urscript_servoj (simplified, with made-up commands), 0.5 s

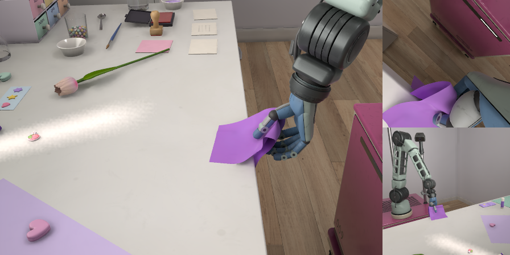R joints -47 7 -17 143 -22 16 -129, 645 101 749, 82 2 -58, -58 1 -82, 0, tips 14 23 103, 17 35 103, 4 35 104, -10 43 101, -23 56 91. Camera 732 734 1182, 6 -84 -54, -100 -4 -4
servoj([-0.8281, 0.1185, -0.2936, 2.4909, -0.3907, 0.2799, -2.2495])
rq_move(255)
set_thumb([0.014, 0.023, 0.103])
set_index([0.017, 0.035, 0.103])
set_middle([0.004, 0.035, 0.104])
set_ring([-0.010, 0.043, 0.101])
set_little([-0.023, 0.056, 0.091])

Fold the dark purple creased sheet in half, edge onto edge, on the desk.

servoj([-0.7685, -0.0186, -0.2233, 2.4199, -0.0964, 0.6158, -2.5473])
set_thumb([0.014, 0.039, 0.098])
set_index([0.016, 0.027, 0.099])
set_middle([0.004, 0.032, 0.102])
set_little([-0.023, 0.057, 0.092])
